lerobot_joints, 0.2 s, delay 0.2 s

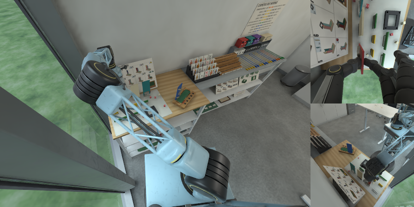R joints -57 61 -50 70 -140 -74 -10, 745 411 234, -7 -11 -99, -94 -32 10, 0, tips 0 -12 175, 30 97 176, 0 10 177, -30 97 176. Torso joints 605. Camera 14 197 928, 60 -6 -80, -10 -100 0
{"j1.pos": -57.4, "j2.pos": 60.6, "j3.pos": -50.3, "j4.pos": 70.2, "j5.pos": -140.3, "j6.pos": -73.8, "j7.pos": -10.4, "grip.pos": 0, "thumb_x.pos": 0.0, "thumb_y.pos": -12.3, "thumb_z.pos": 174.8, "index_x.pos": 30.3, "index_y.pos": 97.4, "index_z.pos": 175.6, "middle_x.pos": 0.0, "middle_y.pos": 9.8, "middle_z.pos": 177.3, "ring_x.pos": -30.3, "ring_y.pos": 97.4, "ring_z.pos": 175.6, "t1.pos": 604.6}

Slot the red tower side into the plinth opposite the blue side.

{"j1.pos": -58.7, "j2.pos": 56.0, "j3.pos": -51.8, "j4.pos": 79.0, "j5.pos": -141.5, "j6.pos": -70.9, "j7.pos": -15.1, "grip.pos": 0, "thumb_x.pos": 0.0, "thumb_y.pos": 14.8, "thumb_z.pos": 159.4, "index_x.pos": 30.3, "index_y.pos": 98.0, "index_z.pos": 175.1, "middle_x.pos": 0.0, "middle_y.pos": -31.6, "middle_z.pos": 149.0, "ring_x.pos": -30.3, "ring_y.pos": 98.0, "ring_z.pos": 175.1, "t1.pos": 604.7}
